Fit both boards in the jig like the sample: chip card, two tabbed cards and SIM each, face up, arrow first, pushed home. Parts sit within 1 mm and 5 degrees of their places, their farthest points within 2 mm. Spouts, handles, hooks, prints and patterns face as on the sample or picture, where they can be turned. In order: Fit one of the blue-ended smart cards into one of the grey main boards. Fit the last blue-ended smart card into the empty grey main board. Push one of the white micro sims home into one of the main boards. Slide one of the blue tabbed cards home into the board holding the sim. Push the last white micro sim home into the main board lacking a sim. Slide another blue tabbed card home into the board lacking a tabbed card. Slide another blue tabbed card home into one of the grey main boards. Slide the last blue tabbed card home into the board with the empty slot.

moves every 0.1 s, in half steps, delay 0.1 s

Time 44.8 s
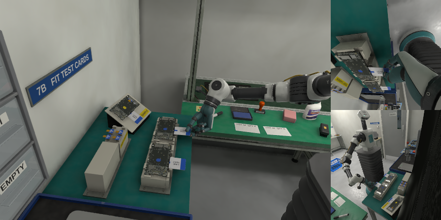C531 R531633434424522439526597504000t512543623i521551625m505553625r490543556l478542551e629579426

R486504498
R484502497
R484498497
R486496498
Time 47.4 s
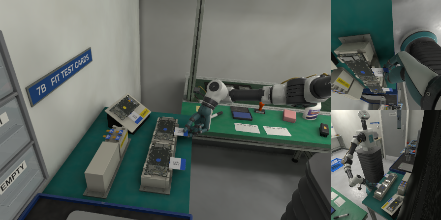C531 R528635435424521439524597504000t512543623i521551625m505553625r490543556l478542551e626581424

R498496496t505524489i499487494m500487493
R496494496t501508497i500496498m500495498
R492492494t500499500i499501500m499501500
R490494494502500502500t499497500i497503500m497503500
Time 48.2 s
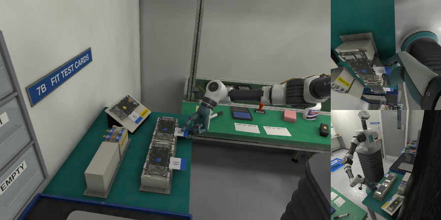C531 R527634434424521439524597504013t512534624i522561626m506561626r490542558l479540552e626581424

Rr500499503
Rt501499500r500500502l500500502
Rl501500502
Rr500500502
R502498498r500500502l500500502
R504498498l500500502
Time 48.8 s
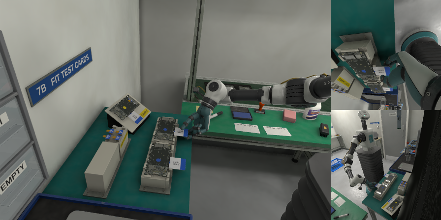C531 R527634435424521439524597504020t515530624i524565625m506564626r490541564l479539558e626581424

R508498498r500500502
R514496500
R520496505r500499501
R530496511
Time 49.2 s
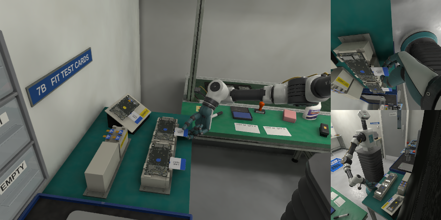C531 R530634435424521439524597504020t515530624i524565625m506564626r490541566l479539559e628581425

R538496515
R540494515
R536490513
R526480509
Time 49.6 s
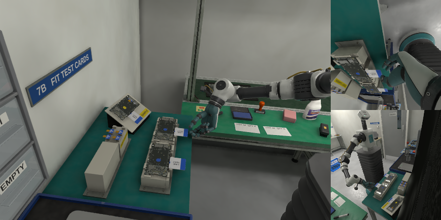C531 R537634438424521439524597504020t515530624i524565625m506564626r490540566l479539559e633576427

R514466502
R498448498
R488436494
R480442489
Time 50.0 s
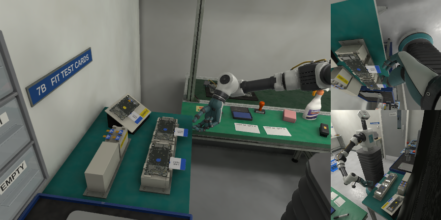C531 R539626439424521439524597504020t515530624i524565625m506564626r490540566l479539559e637568431

R476458487
R482476489
hold
hold
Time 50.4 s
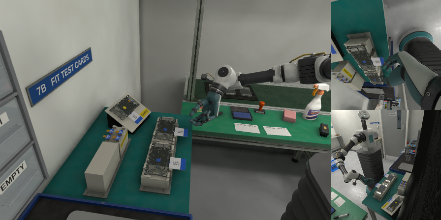C531 R535619438424521439524597504020t515530624i524565625m506564626r490540566l479539559e636562434

hold
R500496498
R492492500498504502500
R480484503496512508500
R464474511492520514500
R449464516489528518500
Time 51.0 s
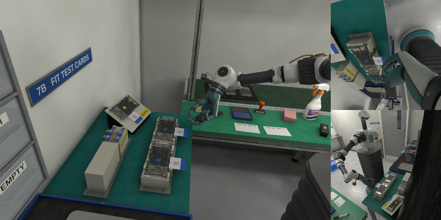C531 R533618438421518441521598502020t515530624i524565625m506564626r490540566l479539559e636563434

R439454524483536523500
R433444534479544527500
R430434546473550529500
R430426556465556531500
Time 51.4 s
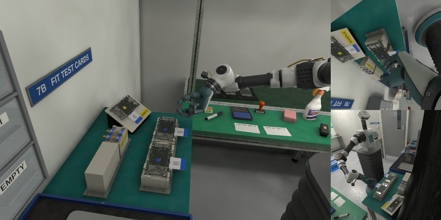C531 R520608445407499462504599487020t515530624i524565625m506564626r490540566l479539559e634568432

R436424564459560535500
R443424574451564536500
R455430581445564534500
R467440585439564534500
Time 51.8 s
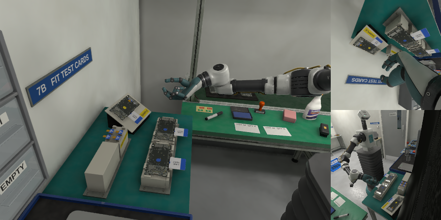C531 R507592460404471507471589464020t515530624i524565625m506564626r490540566l479539559e630575428

R479454583433564534500
R487472576429560532500
R492490566427556530500
R494506556425552528500
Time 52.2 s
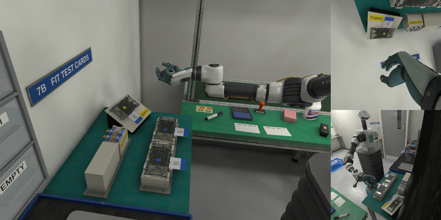C531 R502583480428468562433556451020t515530624i524565625m506564626r490540566l479539559e622582424

R495518540425548526500
R493526524427542522500
R492534508431536518500
R490536498437530516500
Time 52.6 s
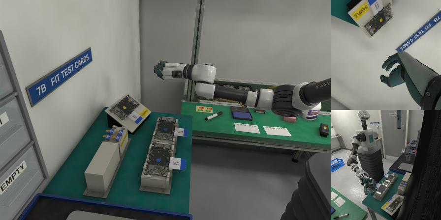C531 R502588491459501591410515459020t515530624i524565625m506564626r490540566l479539559e612587418

R488536488444526512500
R489530482452520510500
R489524478462516507500
R491518480470512505500
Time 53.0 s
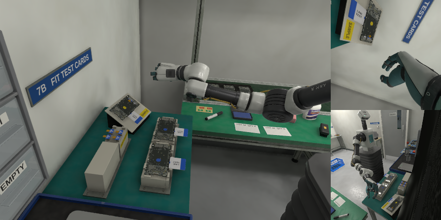C531 R500597490474536590403492476020t515530624i524565625m506564626r490540566l479539559e604589413

R495512482478508503500
R498504490488504502500
hold
hold
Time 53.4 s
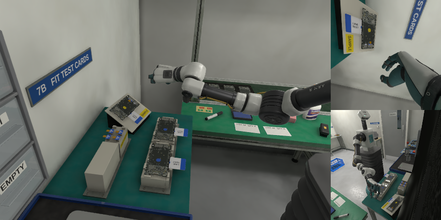C531 R499602486479550584402486484020t515530624i524565625m506564626r490540566l479539559e601590412

hold
hold
hold
R502494496
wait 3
Rt500498501i500502501m500499499
Rt500489502i499513502m500491492
Rt500474502i496527501m499481475
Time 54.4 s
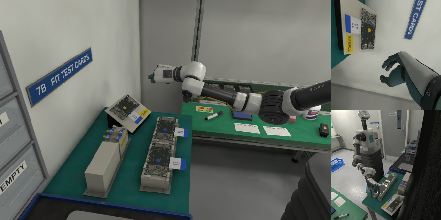C531 R499601486479550584402486484022t515528624i524566626m506563625r490540566l479539559e601590412

Rt501466499i493534498m500481460
Rt501470497i494527496m500491461
Rt500482497i495515497m501498478
Rm501499492
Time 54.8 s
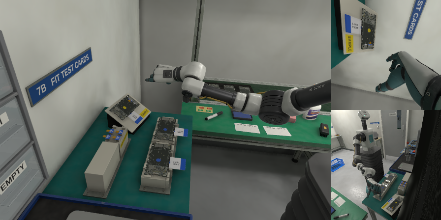C531 R499601486479550584402486484061t515496625i518600625m505543585r490540566l479539559e601590412

Rt500497499m501500496
Rt500502500i500499500
R495506482484504501500t500515501i500488501m500501498
R483522459460512505500t500516499i500488501
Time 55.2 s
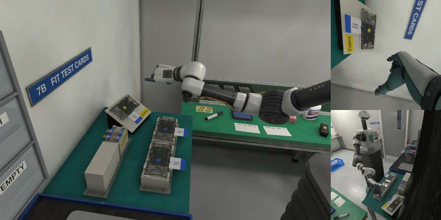C531 R499602486479551583402486484068t515490623i515602625m507543575r490540566l479539559e601590412

R472530439444516506500t500514495i500489499
R466532427440516504500t500511488i500490489
R465526415440514502500t501511485i501488483
R465520407438510500500t501512488i501490485
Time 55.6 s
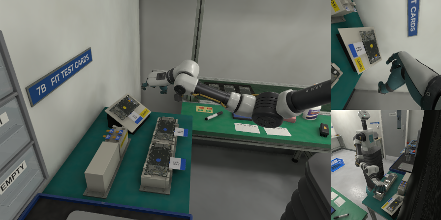C531 R493610472485580559402480502039t515510616i515584620m506543575r490540566l479539559e593590407

R465510403442508498500t501513493i501490492
R467504401446506496500i501490498
R469496399448502494500t501511499i501489499
R471488397450500492500t500500499i500498499
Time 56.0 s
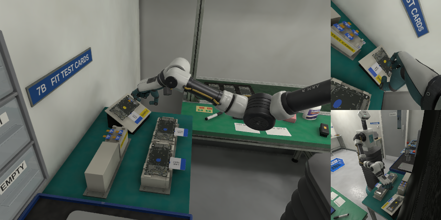C531 R485614450489597522402485515018t517524606i517571608m506543575r490540566l479539559e584589402

R475482397454498490500t501505498i501494497m500500497r500501498l500500498
R479480397456498491500t501503500i501495500m500500499r499500500l500500501
R487480422468498493500t500501501i500496501m500500501l500500501
R495488464486498498500t500501501i500498502m500500502r500500501
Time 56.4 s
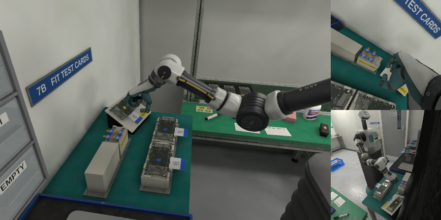C531 R480611428495599490402497517010t518529606i518564607m506543573r490540565l479539559e576586397

R500494492t500501499i500497499m500500501
R502496500500500500500t501509496i502490495m500500497r500500498l500500498
R502496500t500503499i500497499m500500499r500500499l500500499
Rt500499502i499503502m500500501r500500501l501500500 B503500500
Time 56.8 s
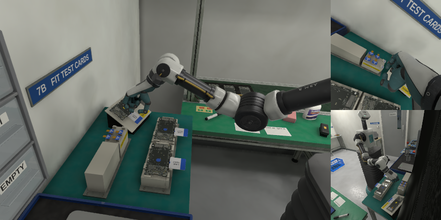C531 R480610426496599487401498517005t518532605i518560606m506543574r490540566l478539559e574585396

Rt500496502i499506503 B511501498
Rr500500501l500500501 B522503496
Rt500499500 B531504494
B537504494
